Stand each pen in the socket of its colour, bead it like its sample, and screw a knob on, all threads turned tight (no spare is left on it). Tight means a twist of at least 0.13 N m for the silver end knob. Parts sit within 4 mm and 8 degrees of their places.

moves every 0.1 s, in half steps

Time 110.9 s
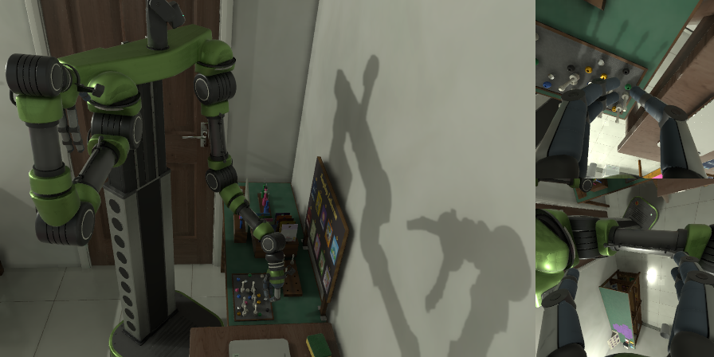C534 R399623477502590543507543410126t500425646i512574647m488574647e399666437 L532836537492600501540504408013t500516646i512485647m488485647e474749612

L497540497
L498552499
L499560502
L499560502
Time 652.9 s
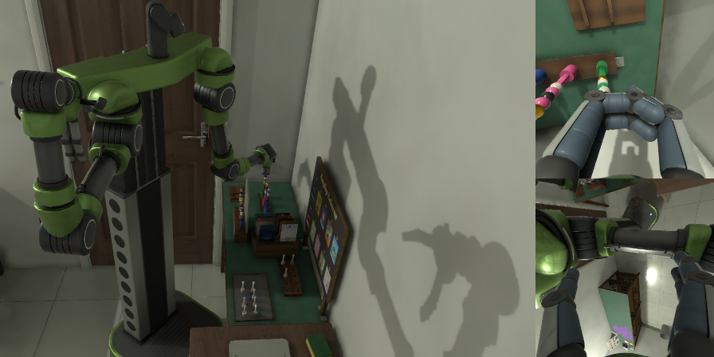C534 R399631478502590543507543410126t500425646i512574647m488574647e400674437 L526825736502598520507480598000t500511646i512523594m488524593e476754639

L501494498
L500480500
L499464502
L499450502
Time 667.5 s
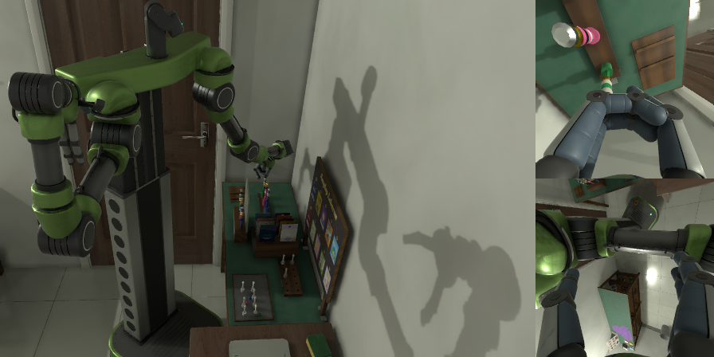C534 R399631477502590543507543410126t500425646i512574647m488574647e400674437 L520825730484598507407482533000t500511646i512525592m488525593e495743659

L498540514501630509500
L502540512502636510500
L506540511502638510500
L508540508503638508500
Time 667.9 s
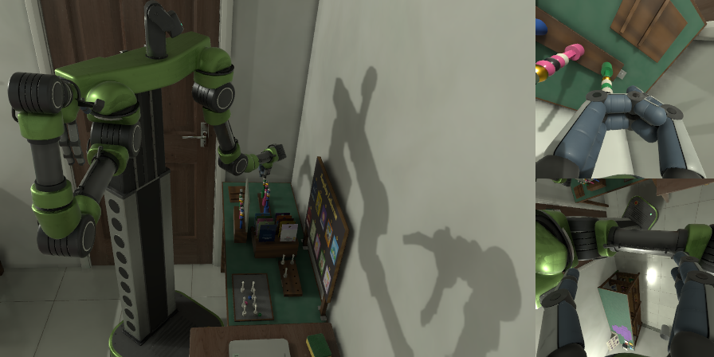C534 R399631477502590543507543410126t500425646i512574647m488574647e400674437 L522825733493598516450482585000t500511646i512525592m488525592e483751646

L508540506504632506500
L504538502507598505500
hold
L490536498507516503500
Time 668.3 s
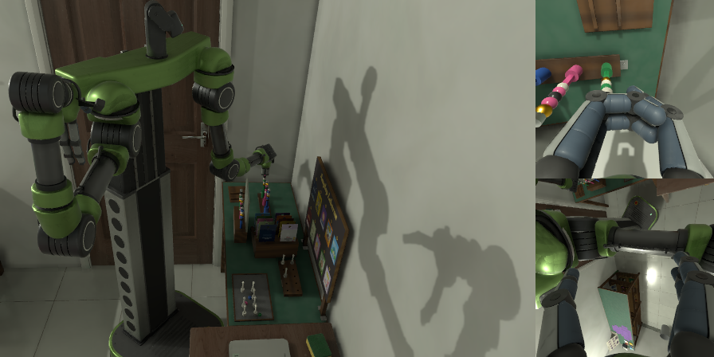C534 R399631477502590543507543410126t500425646i512574647m488574647e400674437 L525825734502598518504482598000t500511646i512524592m488525591e476754639

L486534498506490502500
L484528497506472502500
L484522497504464502500
L486514498503460503500
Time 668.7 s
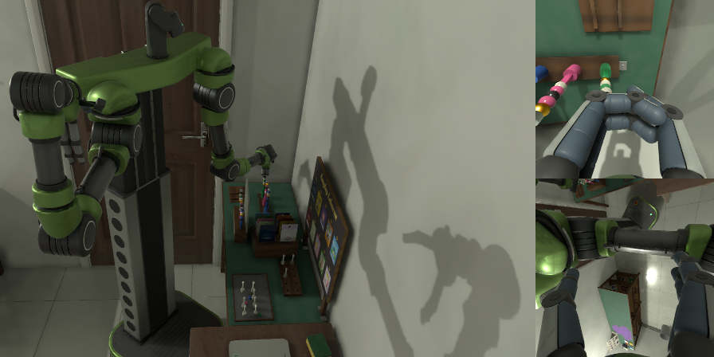C534 R399631477502590543507543410126t500425646i512574647m488574647e400674437 L524825734500598519495481598000t500511646i512524592m488525592e476754639

L486510496504462502500
L490508498504472502500
L496508500504484502500
L500508504
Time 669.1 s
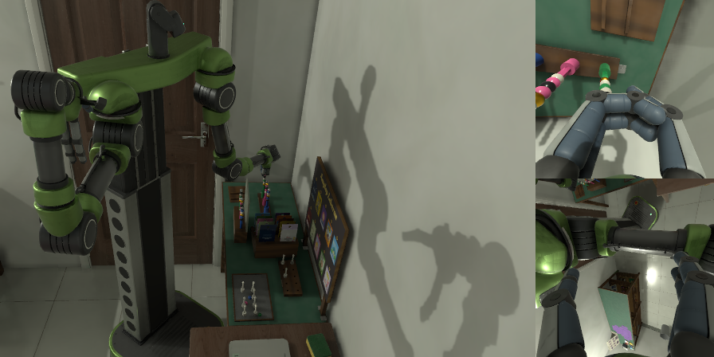C534 R399631478502590543507543410126t500425646i512574647m488574647e399674437 L523825734496598519479480596000t500511646i512524593m488524593e478754641

L504506506
L506502507
L506494507
L502480505
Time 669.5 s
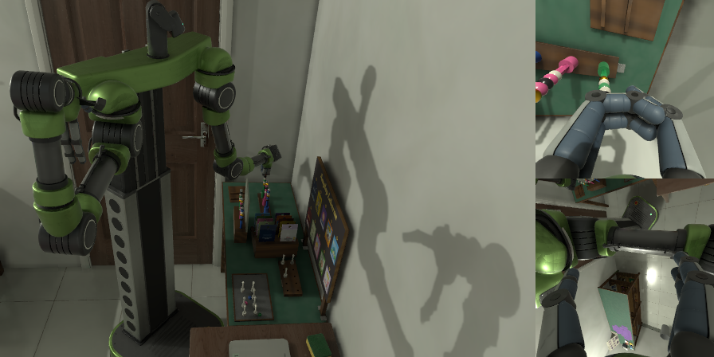C534 R399631477502590543507543410126t500425646i512574647m488574647e399674437 L524825735495598520478480595000t500510646i512524593m488524594e479753641

L500462504
L497450501
L497446501
L497458501
